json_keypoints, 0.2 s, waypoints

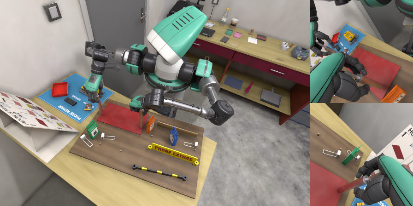R 402 -297 169, 0 0 -100, 100 -5 0, 21, tips 15 30 124, 24 65 126, 6 67 125, -10 40 63, -21 39 57. L 410 -49 175, 0 1 -100, 48 88 1, 20, tips 16 -30 124, 24 -65 125, 7 -64 126, -10 -40 64, -21 -39 57. Base. Camera 869 113 808, -64 -14 -75, -30 95 8
{"right": {"points": [402.1, -297.3, 288.5, 381.7, -296.3, 168.5, 422.5, -298.3, 168.5], "thumb": [14.5, 30.1, 124.2], "index": [24.1, 65.2, 125.9], "middle": [6.0, 66.7, 125.4], "ring": [-9.8, 40.0, 63.0], "little": [-21.3, 39.4, 57.0]}, "left": {"points": [410.2, -50.6, 295.1, 419.3, -31.4, 175.3, 400.4, -66.3, 174.9], "thumb": [15.6, -29.6, 124.3], "index": [24.0, -64.6, 125.1], "middle": [6.8, -64.1, 125.7], "ring": [-9.5, -39.9, 63.7], "little": [-21.0, -39.1, 57.3]}, "base": [0.0, 0.0, 0.000]}

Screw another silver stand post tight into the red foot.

{"right": {"points": [401.9, -300.3, 288.2, 384.0, -309.3, 168.0, 421.1, -289.7, 168.4], "thumb": [14.6, 29.5, 124.2], "index": [24.1, 65.7, 125.9], "middle": [6.0, 65.9, 125.9], "ring": [-9.8, 40.0, 65.0], "little": [-21.3, 39.4, 59.0]}, "left": {"points": [409.2, -50.0, 296.1, 407.7, -28.9, 176.2, 409.8, -70.0, 176.0], "thumb": [15.6, -30.0, 124.2], "index": [24.0, -64.3, 125.2], "middle": [6.8, -65.6, 125.7], "ring": [-9.6, -39.9, 63.8], "little": [-20.7, -39.1, 57.3]}, "base": [0.0, 0.3, 0.000]}
